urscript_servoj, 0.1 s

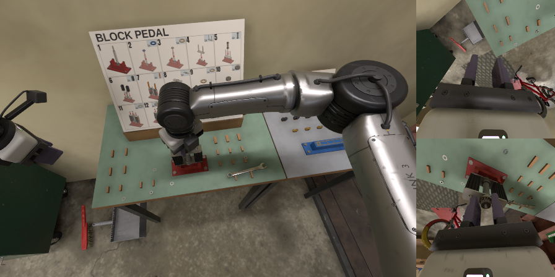R joints 95 15 -98 100 93 -83 51, 471 20 143, 0 1 -100, 55 -84 0, 24. L joints 92 70 -85 115 93 -86 5, 471 346 203, 13 -11 -99, -65 -76 0, 31. Torso joints 270. Base. Head -8 60. Camera 226 -10 602, 49 -7 -87, -14 -99 0
servoj([1.6525, 0.2574, -1.7025, 1.7446, 1.6284, -1.4421, 0.8964]) # right
rq_move(189) # right
servoj([1.6059, 1.2144, -1.4799, 2.0070, 1.6182, -1.5055, 0.0943]) # left
rq_move(171) # left
set_torso([0.270])
set_base([0.000, 0.000, 0.0000])
set_head([-0.1444, 1.0492])

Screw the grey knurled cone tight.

servoj([1.6480, 0.2530, -1.7013, 1.7386, 1.6261, -1.4511, 0.3806]) # right
servoj([1.6033, 1.2148, -1.4813, 2.0072, 1.6158, -1.5025, 0.0940]) # left
set_torso([0.271])
set_base([0.000, 0.000, 0.0001])
